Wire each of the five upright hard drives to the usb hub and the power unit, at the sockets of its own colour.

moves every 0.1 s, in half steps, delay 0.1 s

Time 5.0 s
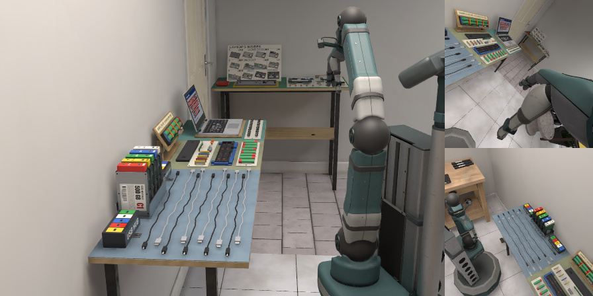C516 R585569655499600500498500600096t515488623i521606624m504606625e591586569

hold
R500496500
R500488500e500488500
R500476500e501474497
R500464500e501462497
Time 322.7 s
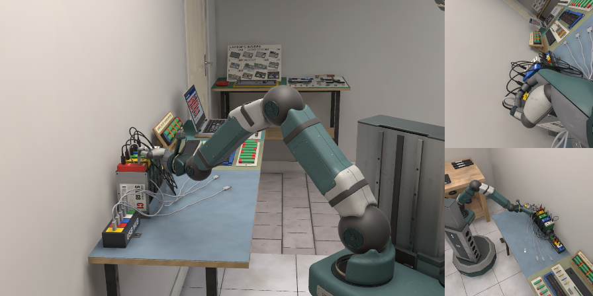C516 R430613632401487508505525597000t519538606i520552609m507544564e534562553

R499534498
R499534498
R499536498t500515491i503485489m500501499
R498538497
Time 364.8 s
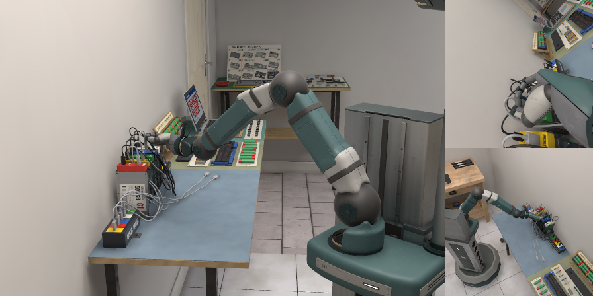C516 R432608657400492503500526597000t518539606i522552609m507545563e541558583

R500502500494500499500
R500502500494500499500
R502504499491500497500
R502506499487500494500
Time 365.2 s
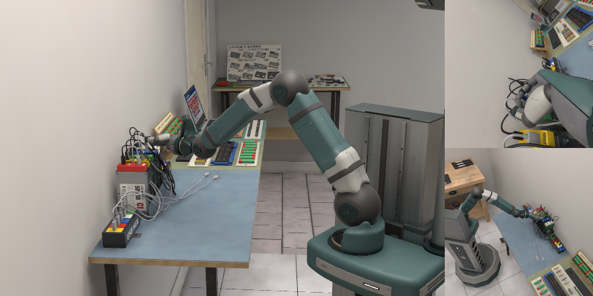C516 R432609657400493503501530595000t517539606i519552609m507545562e541557582

R502508499487502494500
R500508500488502496500
R501508502
R499508503
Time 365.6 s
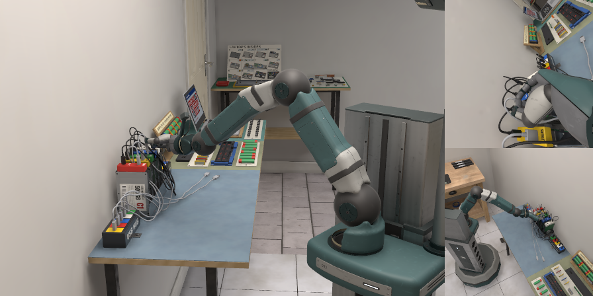C516 R432611657400496505503539592000t517539606i519552609m507545562e542556582

R501506504
R500502507
R502504506
R501504502503500501500
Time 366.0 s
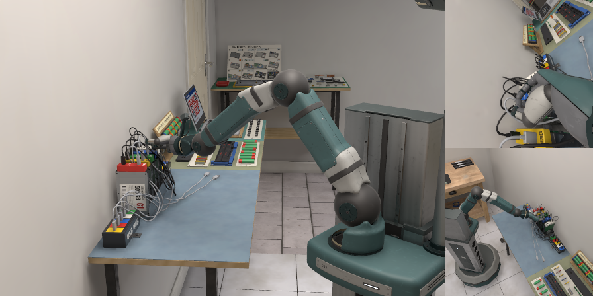C516 R432612658400496505503539592000t517539606i519552609m507545562e542557582

R501504497511498502500
R500506493522498504500t502509496i502491494
R501508490529496507500t502510495i502490493
R502508489532498508500t502511494i503489492
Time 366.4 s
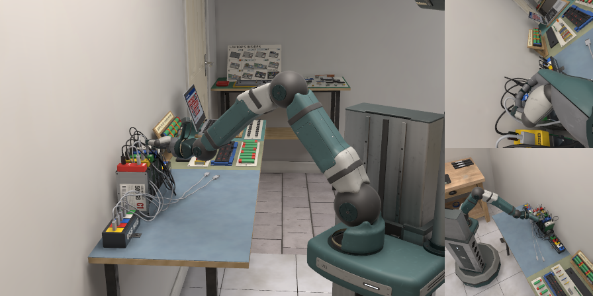C516 R432612657400493503501528596000t517539606i519552609m507545562e541558583

R502510489528498505500t502513493i503487491
R501514490519500504500t502514492i503486490
R500518493511500502500t502515491
R499522496
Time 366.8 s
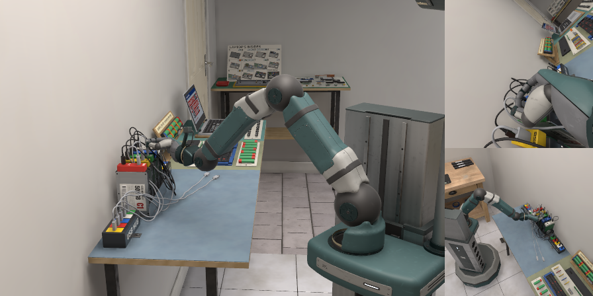C516 R433611655401488501499510599000t518539606i519552609m507545562e538560585

R501526497
R499532498
R499532498
R499532498
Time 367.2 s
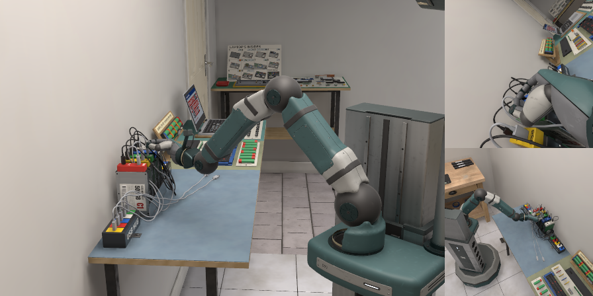C516 R433613655401488500499509600000t522539607i519552609m507545562e537561586

R501536497
R499540498
R499544498
R497502499499500498500 B500500500
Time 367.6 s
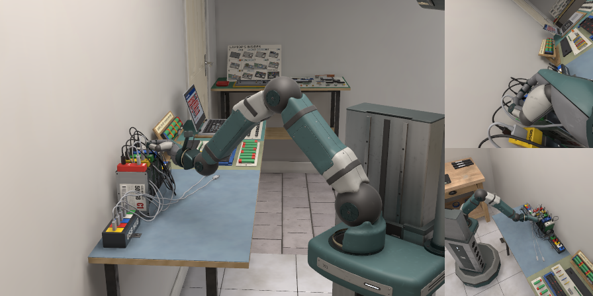C516 R433613655401487500499508600000t524539607i519552609m507545562e536562586

hold
R499504498498500501500
hold
hold
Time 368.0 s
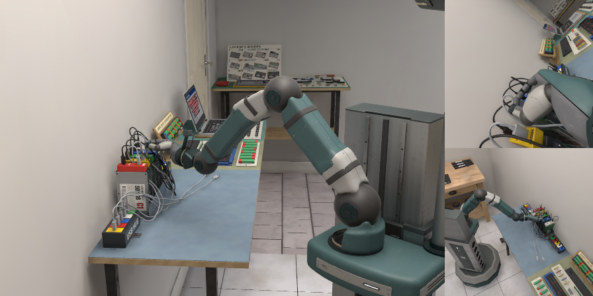C516 R433613655401488500499509600000t523539607i519552609m507545562e537562586

hold
R502496499497500499500
R502486499
R504474499t497514491
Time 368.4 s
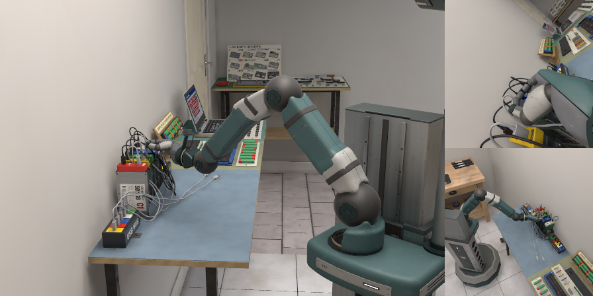C516 R433612655401488500499510599000t522539607i519552609m507545562e538561585

R508468502t496510494i502490494
R523472509500504500500t496508495i502492495
R540482517502506499500
R551490521503508501500
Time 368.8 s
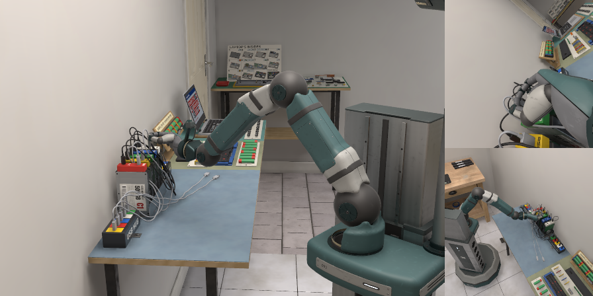C516 R436607656401489502501510599000t520539607i521552609m507545562e541558583

R554496526501510502500
R552500535500510500500
R548502543500510500500t500507496
R543502550501512502500
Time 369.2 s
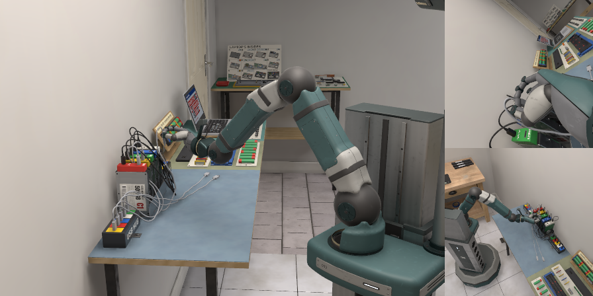C516 R448606663401488509508509599000t519539607i523552609m507545562e546555583

R540504553501510502500
R536504553500510500500
R531502549500510500500
R522502536
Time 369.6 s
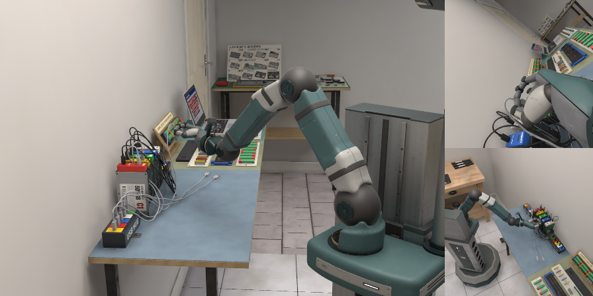C516 R456606674402488517516509598000t519539607i523552609m507545562e548556587

R513502523500504500500
R508500512
R504500507500502500500
hold
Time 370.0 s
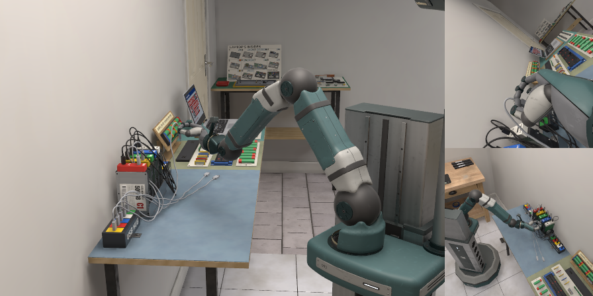C516 R458607678403488519518509598000t519539607i523552609m507545562e548557589

hold
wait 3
B504500500
B516500500
R499500498 B532500502
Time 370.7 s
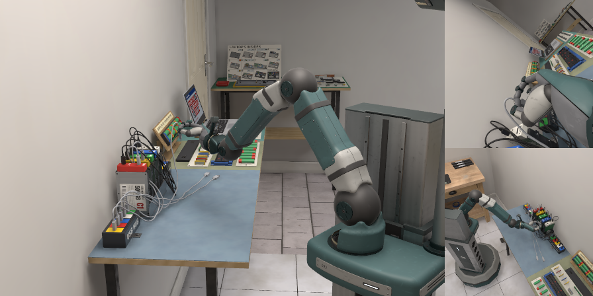C516 R458607679403488520519509598000t519539607i523552609m507545562e548557589

B545501506
B550501507
B550501505
B543501503
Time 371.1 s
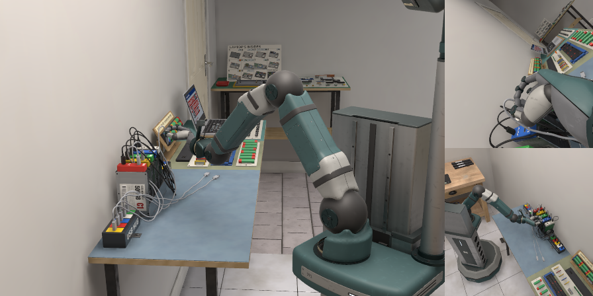C516 R446607667403488520519509598000t519539607i523552609m507545562e536557577

B530501503
B513501502
hold
R502500503500500500500
